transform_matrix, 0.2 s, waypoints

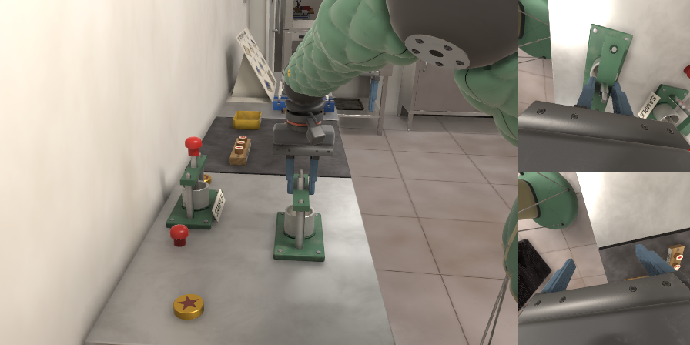R 555 -88 211, 0 0 -100, 96 28 0, 110. L 579 191 112, 0 0 -100, 96 28 0, 30. Camera 360 1013 491, 32 -87 -38, -94 -35 1
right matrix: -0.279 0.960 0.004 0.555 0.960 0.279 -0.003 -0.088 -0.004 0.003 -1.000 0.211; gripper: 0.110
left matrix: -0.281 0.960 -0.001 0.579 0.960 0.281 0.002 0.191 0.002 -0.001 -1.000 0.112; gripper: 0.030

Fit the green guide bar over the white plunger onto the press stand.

right matrix: -0.280 0.960 0.004 0.555 0.960 0.280 -0.003 -0.088 -0.004 0.003 -1.000 0.211
left matrix: -0.281 0.960 -0.001 0.579 0.960 0.281 0.002 0.191 0.002 0.000 -1.000 0.109; gripper: 0.019
